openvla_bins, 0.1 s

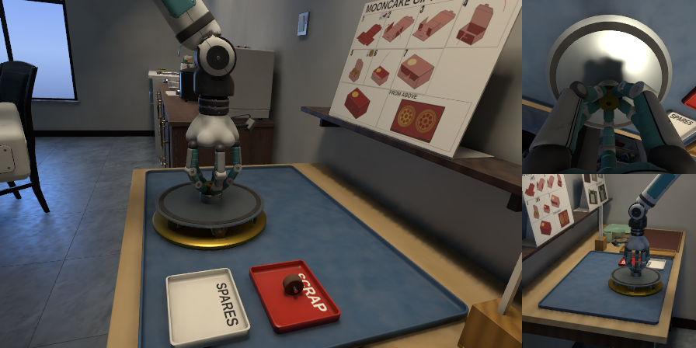R -104 21 661, -8 94 34, -18 32 -93, 26, tips 0 -20 147, 19 -7 146, 12 18 146, -13 17 147, -20 -7 146. Camera 342, 7 -94 -34

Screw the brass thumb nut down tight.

128 128 128 125 165 141 17 128 128 128 128 128 128 128 128 128 128 128 128 128 128 128
